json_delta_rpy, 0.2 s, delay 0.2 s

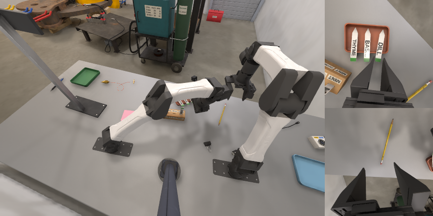R 396 -297 121, -3 -2 -100, -9 100 -2, 75. L 411 -86 52, 37 17 -91, 39 -92 -1, 22. Camera -89 13 634, 56 11 -82, 19 -98 0

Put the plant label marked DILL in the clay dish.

{"left": {"position": {"x": -3.3, "y": -1.4, "z": 30.0}, "rotation": {"roll": -2.6, "pitch": -1.7, "yaw": -0.2}}}
